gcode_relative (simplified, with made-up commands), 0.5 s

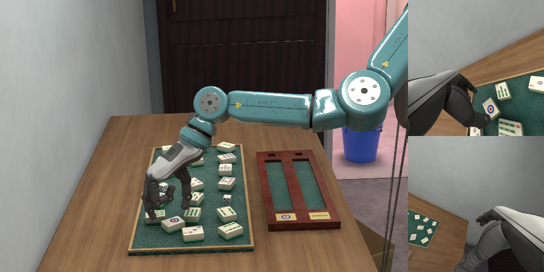R 470 24 1391, 0 0 -100, 100 0 0, 96, tips 15 -12 123, 21 106 124, 4 106 125. L 525 572 863, 0 0 -100, -61 -79 0, 37, tips 15 -11 124, 15 -83 125, 6 -43 74. Base. Camera 33 1584 1424, 35 -87 -35, -93 -36 -5

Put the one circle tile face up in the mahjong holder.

T2 G91 G1 X0.2 Y-1.0 Z-11.4 A0.0 B0.0 C0.0 S37.2
